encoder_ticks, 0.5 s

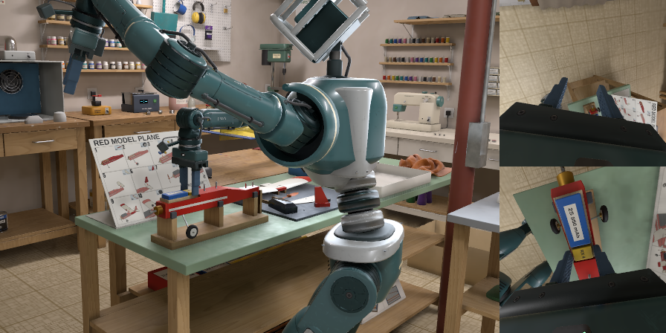R joints 82 17 -85 92 -98 93 4, 450 -14 148, 0 0 -100, 94 -34 0, 40. L joints 135 61 -102 82 -83 103 -113, 485 413 465, 35 6 -93, 69 -70 21, 56. Torso joints 391. Base. Camera -329 1275 517, 41 -89 -19, -91 -42 2
2979,2236,1080,3090,934,3102,2098,40,3590,2737,885,2986,1106,3215,758,56,391,0,0,2048

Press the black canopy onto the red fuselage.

3010,2370,1120,3234,986,3148,2107,48,3590,2738,885,2986,1107,3215,758,56,391,0,0,2048
